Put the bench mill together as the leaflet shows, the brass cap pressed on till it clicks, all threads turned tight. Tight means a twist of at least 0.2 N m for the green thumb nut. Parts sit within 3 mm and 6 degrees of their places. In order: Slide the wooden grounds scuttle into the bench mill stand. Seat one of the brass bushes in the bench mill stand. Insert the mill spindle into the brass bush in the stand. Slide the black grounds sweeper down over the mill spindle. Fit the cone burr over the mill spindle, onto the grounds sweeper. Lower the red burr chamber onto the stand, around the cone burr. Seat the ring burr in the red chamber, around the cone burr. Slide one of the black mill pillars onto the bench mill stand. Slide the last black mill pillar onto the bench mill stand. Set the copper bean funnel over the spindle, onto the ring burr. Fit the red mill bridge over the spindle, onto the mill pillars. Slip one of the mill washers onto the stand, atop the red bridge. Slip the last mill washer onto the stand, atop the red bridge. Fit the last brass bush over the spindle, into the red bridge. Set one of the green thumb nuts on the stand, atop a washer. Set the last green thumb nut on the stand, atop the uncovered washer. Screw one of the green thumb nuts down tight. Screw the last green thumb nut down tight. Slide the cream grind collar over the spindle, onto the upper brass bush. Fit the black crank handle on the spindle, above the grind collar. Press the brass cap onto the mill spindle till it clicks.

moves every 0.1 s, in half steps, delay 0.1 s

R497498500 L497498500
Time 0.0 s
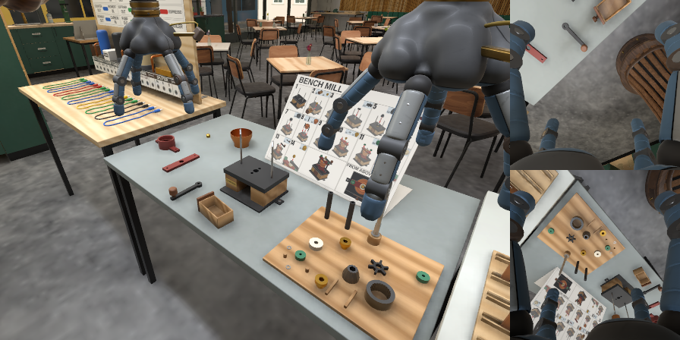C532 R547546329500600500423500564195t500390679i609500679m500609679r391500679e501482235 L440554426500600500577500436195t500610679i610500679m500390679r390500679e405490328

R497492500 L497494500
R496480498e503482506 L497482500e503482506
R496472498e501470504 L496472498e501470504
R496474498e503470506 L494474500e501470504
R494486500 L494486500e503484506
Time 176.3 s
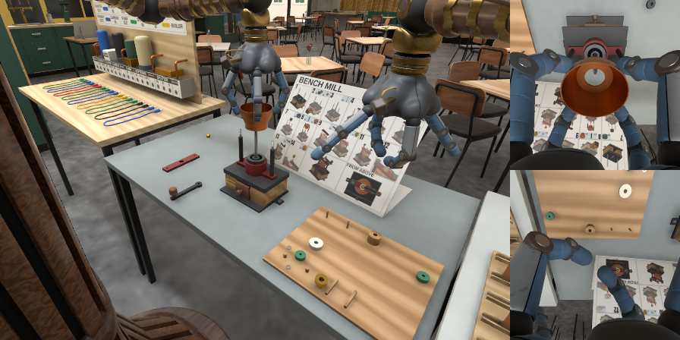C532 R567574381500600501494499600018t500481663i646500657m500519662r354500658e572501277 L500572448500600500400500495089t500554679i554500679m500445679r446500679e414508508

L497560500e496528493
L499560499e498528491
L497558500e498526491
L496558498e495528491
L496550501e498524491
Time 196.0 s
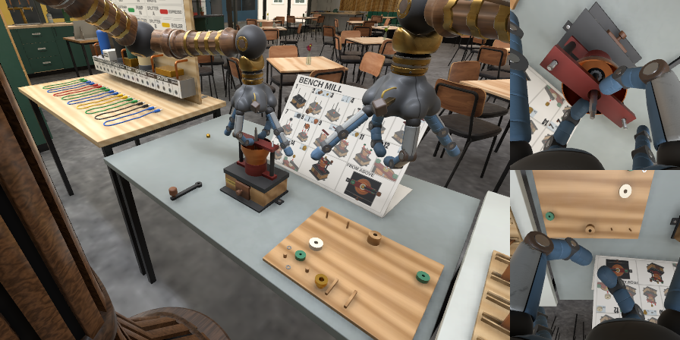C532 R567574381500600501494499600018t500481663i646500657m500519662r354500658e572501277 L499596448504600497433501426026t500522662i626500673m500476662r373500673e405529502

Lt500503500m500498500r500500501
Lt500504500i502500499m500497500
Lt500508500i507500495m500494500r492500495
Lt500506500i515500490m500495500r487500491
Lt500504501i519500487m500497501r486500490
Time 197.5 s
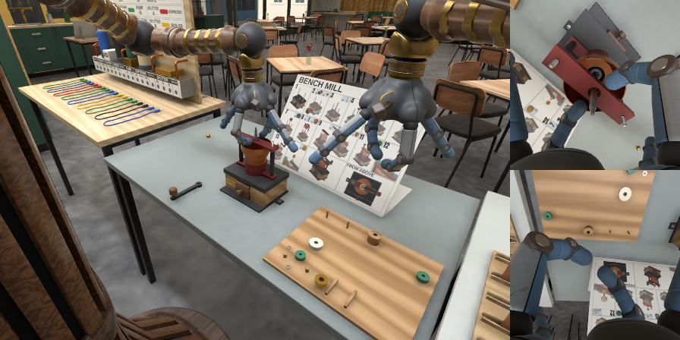C532 R564578381500600501485499599018t500481663i646500657m500519662r354500658e572503277 L499591448505600497433501426043t500531663i642500661m500469663r354500658e406526503

R443568503500456500500 L475428517500506500500
R442570501500452500500 L445458541501516501500
R441570500501452499500r500500499 L424482560501522501500i503500497
R439570501501452499500 L419490565501524501500e408476520
R439570501500452500500e508518533 L420492564501524501500i503500497e407472516
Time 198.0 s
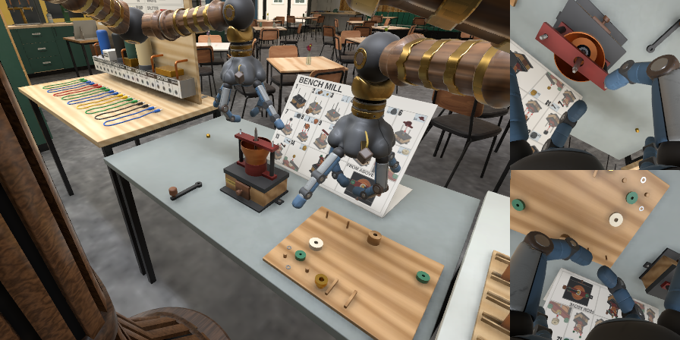C532 R549597382500600501444499583018t500481663i646500657m500519662r355500658e571511282 L487578458504600498424502435043t500531663i640500662m500469663r354500658e390518509

R442570501500454500500 L422494562501524501500i503500497e407472511
R445570501500454500500r499500500 L422494562503522503500i506500494e406472506
R443570500500452500500r500500501 L420494561503522503500i507500494e406472501
R442570501500452500500r500500501 L420494561500524503500e407470495
R442570501500454500500 L420494564500524503500i503500497e408468491
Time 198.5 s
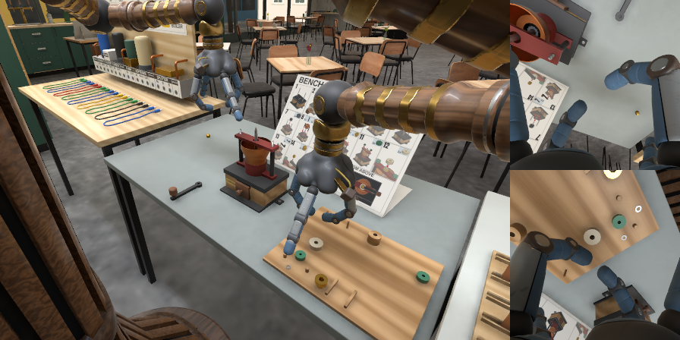C532 R534618382500600500413500549018t500481663i646500657m500519662r353500657e573516293 L466577475503600498411502454043t500531663i642500661m500469663r354500658e362510510

R449562500501460499500 L420492564503522503500i503500497e411466488
R459550499501468499500 L420492561503522503500e413468484
R473532497500478500500 L423492561501522501500e418468480
L423494561501522501500i505500496e422468476
L423492561503524503500
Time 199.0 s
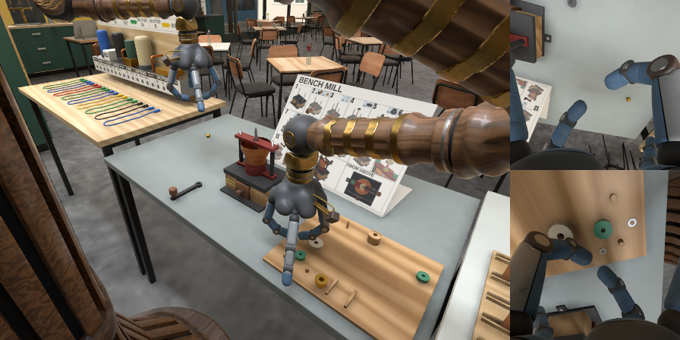C532 R523631382500600500402500520018t500481663i646500657m500519662r355500659e574521301 L444575493502600499403501475043t500531663i643500661m500469663r354500658e337501504

L423492561503524503500i503500497
L432494553501520501500
L444494542501514501500
L463494528501510501500
hold
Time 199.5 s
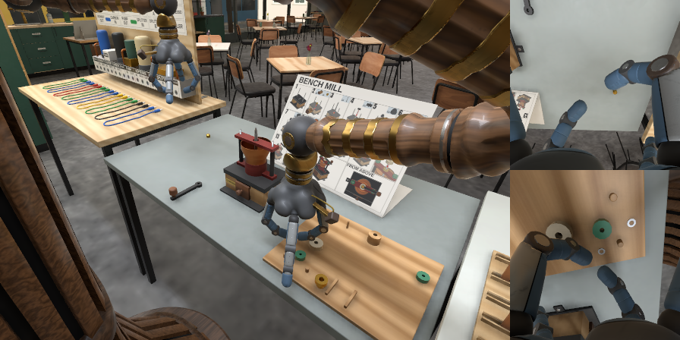C532 R523631383500600500402500521018t500481663i646500657m500519662r355500659e574521301 L426574508500600500400500494043t500531663i646500657m500469663r354500658e322496497

hold
hold
R499500499
L497498497
hold
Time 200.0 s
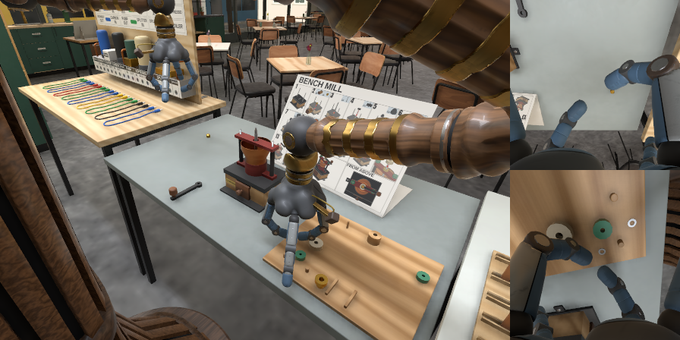C532 R523631383500600500402500521018t500481663i646500657m500519662r355500659e574521301 L426574508500600500400500495043t500531663i646500657m500469663r354500658e322495497

R500500497
hold
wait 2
Lt500503502i498500501m500497502r501500501
Lt500519513i490500508m500480512r510500508
Lt500548519i478500516m500452519r522500516
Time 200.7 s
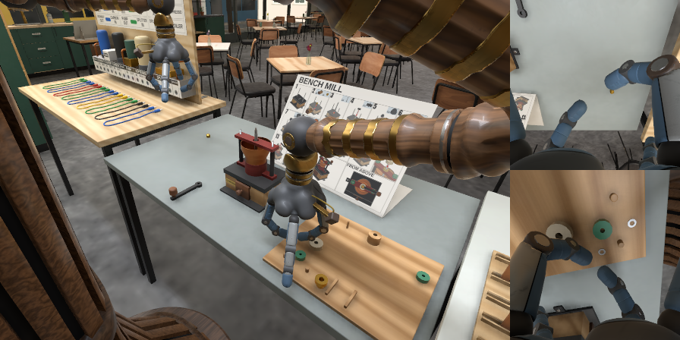C532 R523631383500600500402500521018t500481663i646500657m500519662r355500659e574521301 L425574508500600500400500495046t500533664i645500658m500467665r355500658e322495497

Lt500566513i470500518m500433513r531500518
Lt500556503i472500514m500447504r527500514
Lt500534497i483500508m500464497
Li493500503m500484497
hold
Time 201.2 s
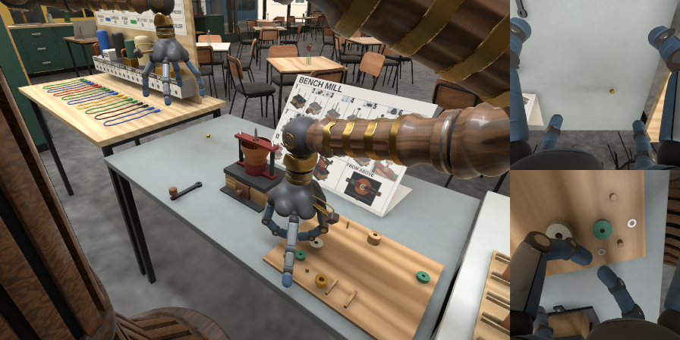C532 R523631383500600500402500521018t500481663i646500657m500519662r355500659e574521301 L425574508500600500400500495194t500608680i611500678m500394680r389500678e322495497

hold
R492508494 Lt500487499i494500500m500504499r506500500
R485516489 Li489500500m500510499r511500500
R486524491 Li488500500m500511500r512500500
R492528494 Lt500494500i489500500m500512500r512500500
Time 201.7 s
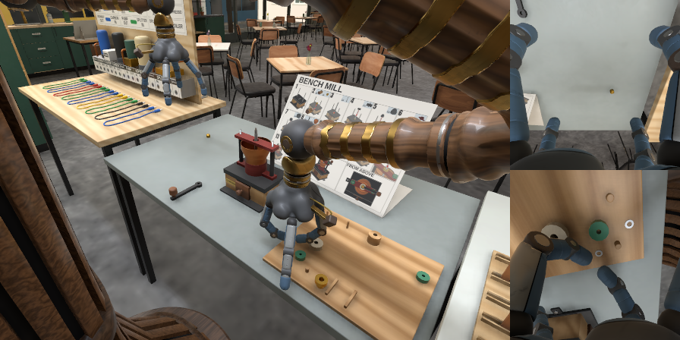C532 R521634381500600500402500521018t500481663i646500657m500519662r355500659e573523301 L425574508500600500400500495180t500598679i602500679m500398679r398500679e322495497

R497524497 L500500497t500495500i489500500m500512500r512500500
R500518497 Lt500495500i489500500m500512500r512500500
Lt500495500i489500500m500512500r512500500
Lt500494500i489500500m500512500r512500500
Lt500493500i489500500m500512500r512500500
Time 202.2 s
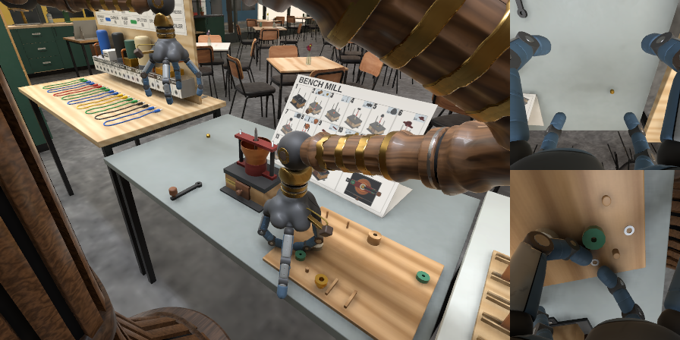C532 R521639381500600500402500521018t500481662i646500657m500518662r355500659e572525301 L425574508500600500400500495155t500590679i585500679m500416679r416500679e322496497

Rt500500501 Lt500492500i489500500m500512500r512500500
Lt500491500i488500500m500512500r512500500
Rm500501501 Lt500491500i488500500m500512500r512500500
L500498497t500490500i488500500m500512500r512500500
Rm500500501 Lt500491500i488500500m500512500r512500500
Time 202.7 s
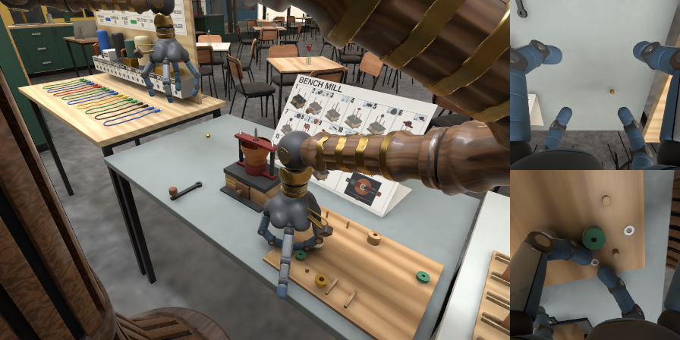C532 R521638381500600500402500521017t500482663i646500657m500519662r355500659e572525301 L425574508500600500400500495124t500577679i568500679m500434679r434500679e322496497

Lt500490500i488500500m500512500r512500500
L500498497t500488500i488500500m500512500r512500500
Lt500488500i487500500m500512500r512500500
Lt500488500i487500500m500512500r512500500
Rt500501500m500499500 Lt500488500i487500500m500512500r512500500
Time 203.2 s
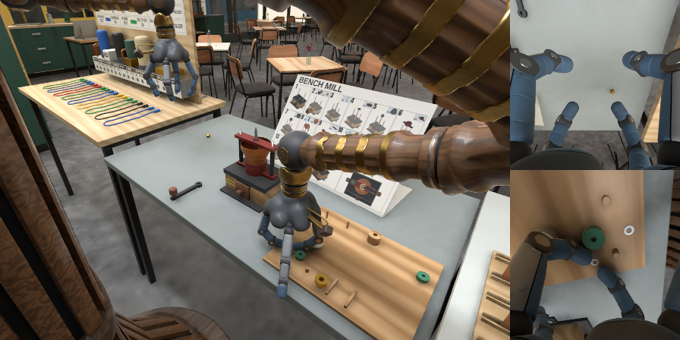C532 R521638381500600500402500521017t500481663i646500657m500518663r355500659e572525301 L426574508500600500400500495089t500560679i550500679m500451679r452500679e322496497

Rt500505500m500495500 Lt500488500i487500500m500512500r512500500
Lt500488500i487500500m500512500r512500500
Rt500505500m500495500 Lt500488500i487500500m500513500r512500500
Rt500501499i499500501m500498499 Lt500488500i488500500m500511500r511500500
Rt500503498i494500505m500495497r503500502 Lt500488500i493500499m500506499r506500499
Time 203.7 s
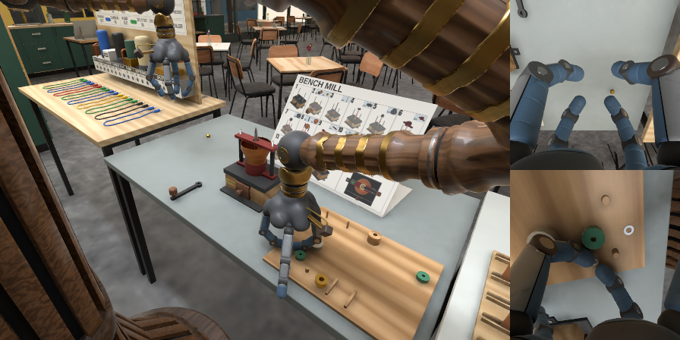C532 R520638381500600500402500521007t500487663i646500657m500514663r355500659e572525301 L425574508500600500400500495052t500541679i531500680m500469679r469500679e322496497

Rt500503498i493500506m500495497r507500506 Lt500488500i496500499m500504499r504500499
Ri492500506r508500507 Lt500499499i496500498m500504498r504500498
Ri492500506r506500504 Lt500495497i489500495m500512495r512500495
Ri492500506r504500503 Lt500496500i499500500m500500501r501500500
Ri492500505r504500503 Lt500497501i502500502r498500502
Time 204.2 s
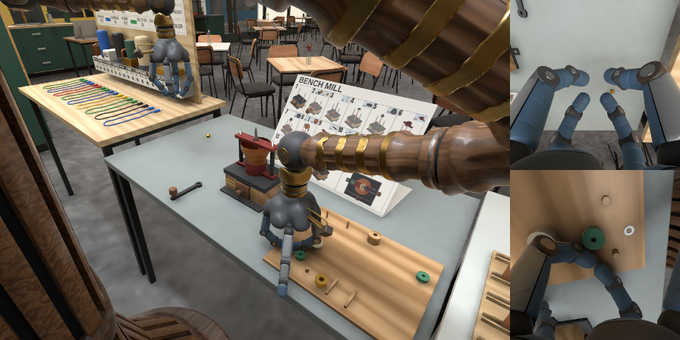C532 R521639381500600500402500521005t500488662i636500665m500512662r365500667e572525301 L426574508500600500400500495030t500529677i520500676m500480676r480500676e322496497

Ri492500505r506500504 Lt500498502m500494503
Ri492500505r503500502 Lt500498499i497500499m500503498r503500499
Ri492500504 Lt500498500i501500500m500499500r499500500
R501502499t500503498i493500504r501500501
Li503500501
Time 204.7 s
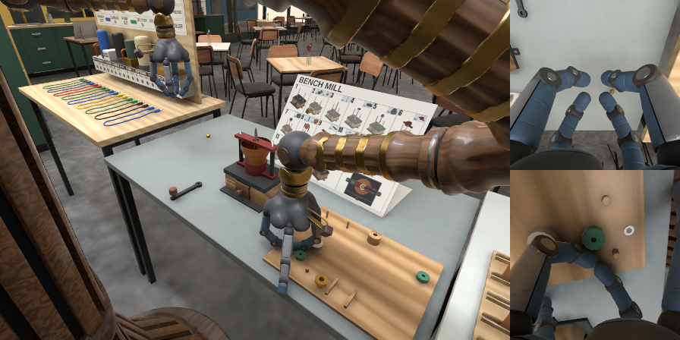C532 R521639381500600500402500521005t500488662i624500673m500512662r369500670e572525301 L426574508500600500400500495029t500525678i523500678m500477678r477500678e322496497

Rr501500501
Rm500496497r498500499
hold
R500494497
R500474497
R499448501
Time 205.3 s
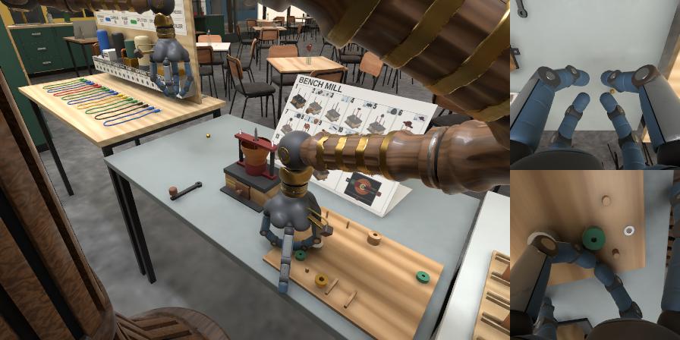C532 R521637381500600500402500521005t500488662i622500674m500512662r370500670e572524301 L426574508500600500400500495031t500525679i525500679m500475679r475500678e322496497

R497424505500504500500
R492410512500508500500
R490404522500510500500
R486406532500516500500
R481412544500522500500
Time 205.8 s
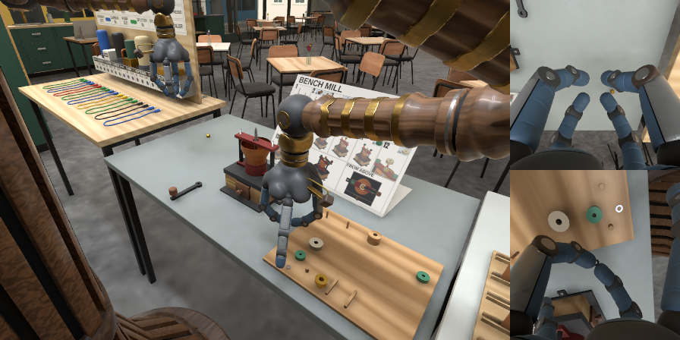C532 R519615385500600501404500527005t500488662i621500675m500512662r370500670e576516303 L425574508500600500400500495031t500525679i525500679m500475679r475500678e322496497

R477420555500526500500
R472428565500530500500
R469436571499534501500
R467444578499538501500
R464454583500540500500
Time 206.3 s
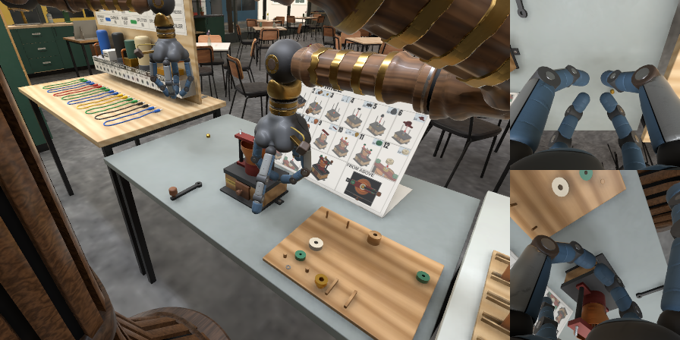C532 R512595402500600500415500553005t500488662i621500675m500512662r370500670e576521323 L426574508500600500400500495031t500525679i525500679m500475679r475500678e322496497

R461462586501540499500
R463466587501542499500
R464470589500544500500e483498610
R463472587501544501500e486478610
R463472590503542500500e477488604 Le503494503
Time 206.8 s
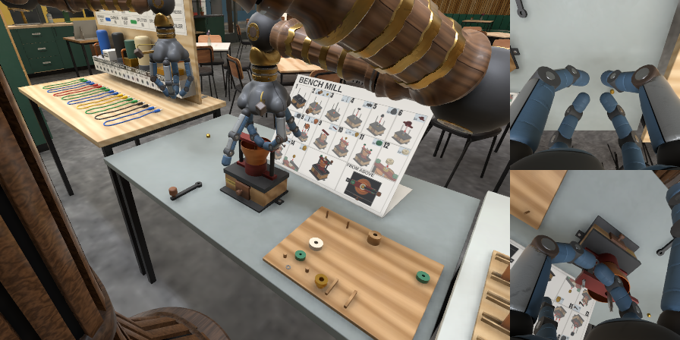C532 R503585426500600499443501582005t500488662i621500675m500512662r370500670e571524352 L425574508500600500400500495031t500525679i525500679m500475679r475500678e322495497

R464472589503542500500e478474601
R463472587503542500500e476464596
R464478586503542500500e467478589
R466498582503540500500
R472518571503534500500
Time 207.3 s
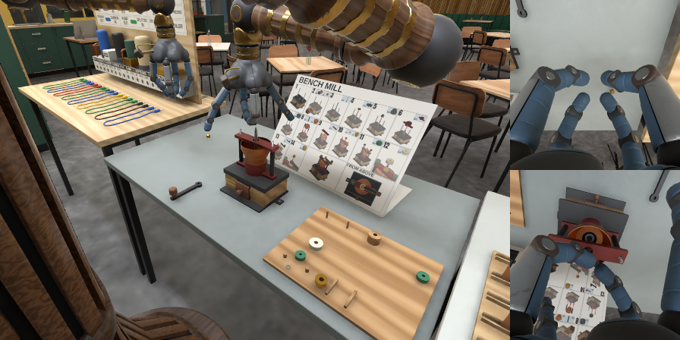C532 R492579451500600499481501598005t500488662i621500675m500512662r370500670e562519378 L425574508500600500400500495031t500525679i525500679m500475679r475500678e322494497

R484536542503520500500
R495542512503508500500
R500526497
R502506496
hold
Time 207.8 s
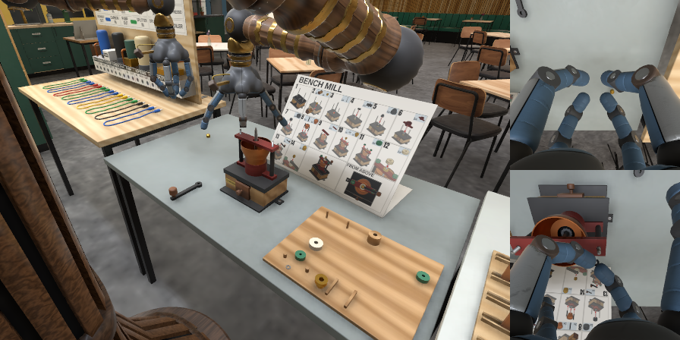C532 R489586459500600500494500600005t500488662i621500675m500512662r370500670e558524381 L426574508500600500400500495031t500525679i525500679m500475679r475500678e322494497

hold
R492508497
R486516496
R489518497
R496516496e497502503
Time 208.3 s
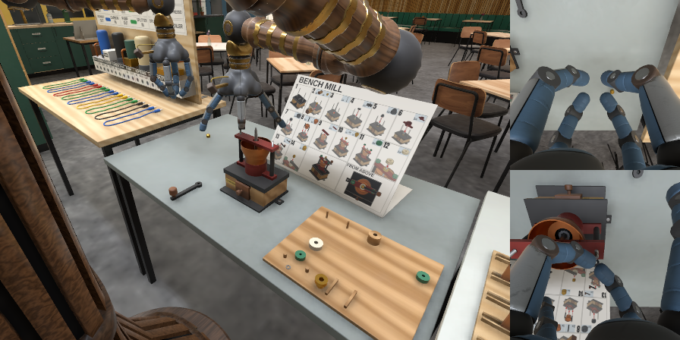C532 R487589460500600500494500600005t500488662i621500675m500512662r370500670e557526382 L425574508500600500400500495031t500525679i525500679m500475679r475500678e322494497

R499510496
hold
hold
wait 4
R502496496
hold
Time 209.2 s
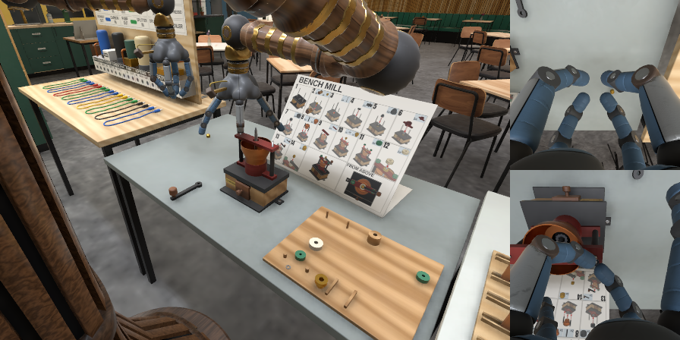C532 R487590459500600500494500600005t500488662i621500675m500512662r370500670e557525382 L425574508500600500400500495031t500525679i525500679m500475679r475500678e322494497

R500498497
hold
hold
R500506497
R500512497
R500514497
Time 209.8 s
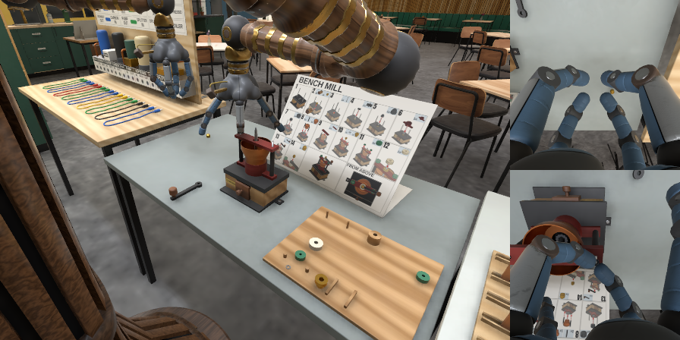C532 R487592459500600500494500600005t500488662i621500675m500512662r370500670e556526381 L425574508500600500400500495031t500525679i525500679m500475679r475500678e322494497

R500514497
hold
hold
hold
Rt500501499m500498498r499500499
Rt500499500m500499500r499500500
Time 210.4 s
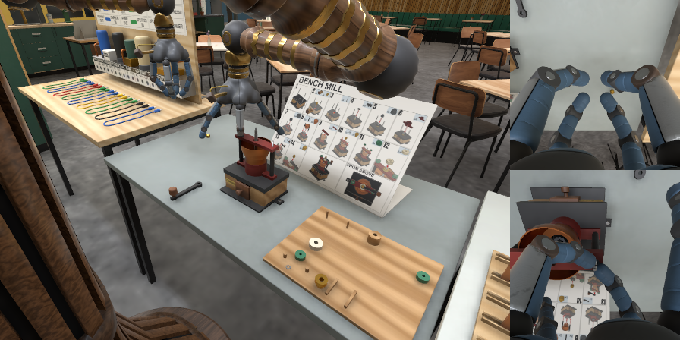C532 R487594459500600500494500600005t500488662i621500675m500512662r370500671e556527381 L425574508500600500400500495031t500525679i525500679m500475679r475500678e322494497

Rm500501500
Rt500498500m500502500r499500499
Rt500497500m500503500
Rt500495500i505500498m500505500r498500499
Rt500495501i514500491m500506501r490500493
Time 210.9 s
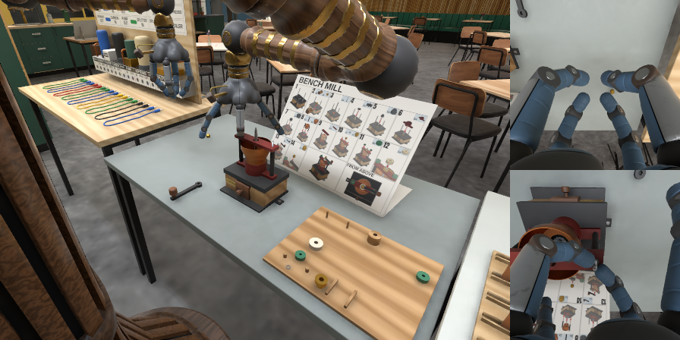C532 R487594459500600500494500600011t500484662i622500674m500515662r370500670e556527381 L425574508500600500400500495031t500525679i525500679m500475679r475500678e322494497

Ri516500490r488500491
Ri515500489r489500491
Rt500499500i512500491r494500495
R500488497i509500493r495500496
R500466497r495500496
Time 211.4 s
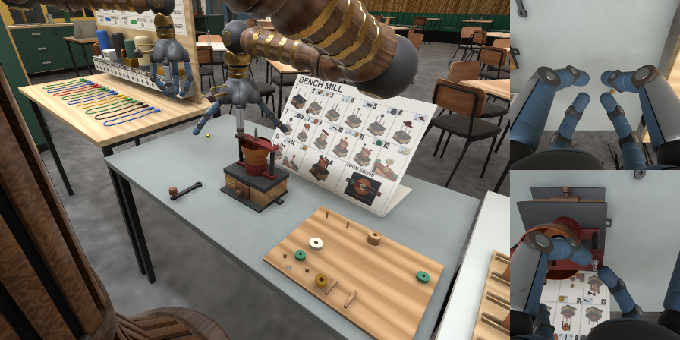C532 R487593459500600500494500600019t500481663i643500660m500519663r357500661e556527381 L425574508500600500400500495031t500525679i525500679m500475679r475500678e322495497

R503442489
R507424475500494500500e520464498
R515440451500486500500e529468479
R527478428500480500500r498500498e537488448
R533512411499476501500e538506426
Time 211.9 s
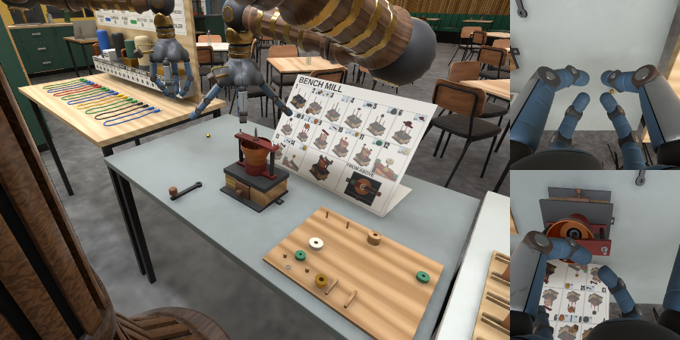C532 R490580450501600501485499599020t500480663i646500658m500520663r356500659e563521375 L425574508500600500400500495031t500525679i525500679m500475679r475500678e322494497

R535526407499474501500e537506418
R535534407497474500500
R532534407497474500500r497500497
R531534408497474500500
R532534410499474499500
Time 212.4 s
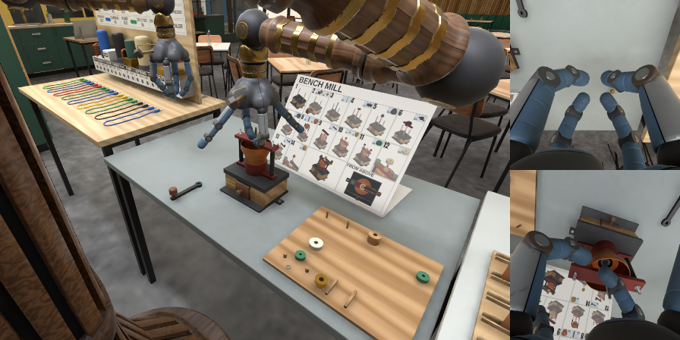C532 R500588425500600501461499592020t500480663i646500658m500520663r356500660e572523350 L425574508500600500400500495031t500525679i525500679m500475679r475500678e322494497

R533534408500474500500e525484408
R533532408499474501500
R533532408497474500500
R533532408499474499500
R532534410499476501500
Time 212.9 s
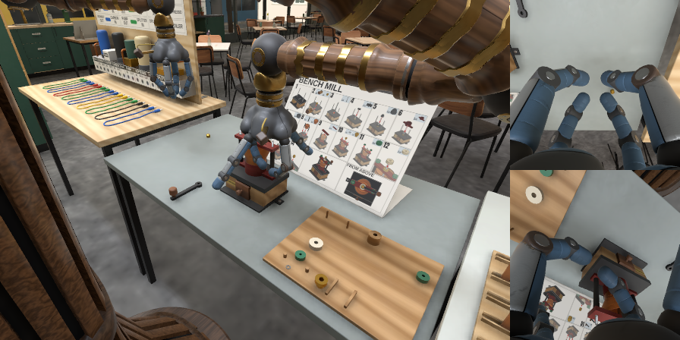C532 R509598401501600501438499579020t500480663i646500658m500520663r356500660e578517323 L425574508500600500400500495031t500525679i525500679m500475679r475500678e322495497

R533534408499476501500
R532534410499474499500
R532538413499476499500
R531548418499478501500
R528560424499478501500
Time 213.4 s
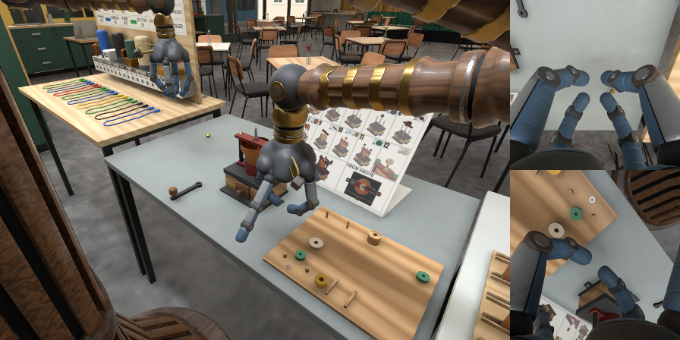C532 R517609377500600501422500562020t500480663i646500658m500520663r357500660e578508298 L425574508500600500400500495031t500525679i525500679m500475679r475500678e322495497

R523570436500482500500
R517578453500488500500
R510576469500492500500
R505564485
R502542493
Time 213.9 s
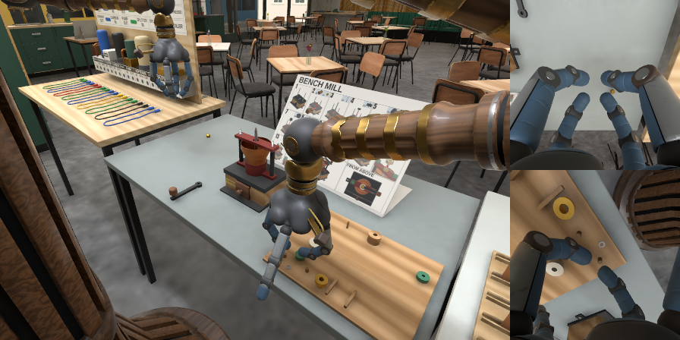C532 R522629366500600501415499553020t500480663i646500658m500520663r357500660e574511290 L426574508500600500400500495031t500525679i525500679m500475679r475500678e322495497

hold
hold
R499498499
hold
hold
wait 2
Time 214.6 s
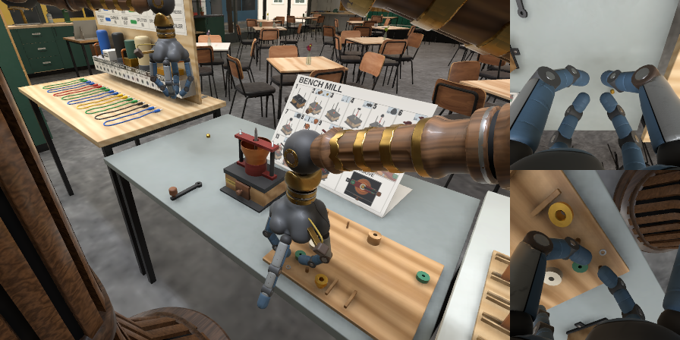C532 R522631366500600501415500553020t500480663i646500658m500520663r357500660e574512290 L426574508500600500400500495031t500525679i525500679m500475679r475500678e322495497

R499500501
hold
R499500499
hold
R497500497m500499500r498500498
R490506495t500501500r496500497
R483514493
R485522495r497500497
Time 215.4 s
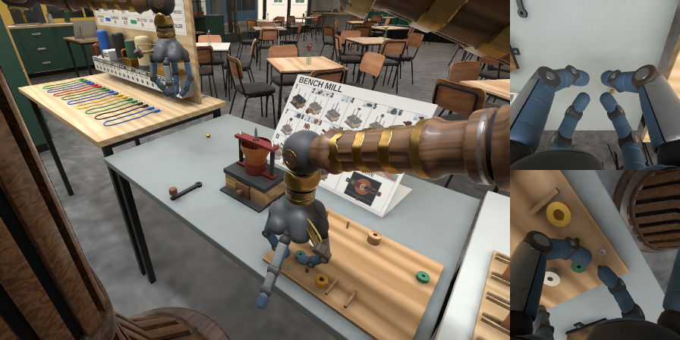C532 R520632366500600501415499553018t500481663i646500658m500519663r356500659e573514290 L426574508500600500400500495031t500525679i525500679m500475679r475500678e322495497

R489528497r499500499
R495526497
R499518499
hold
R500502497
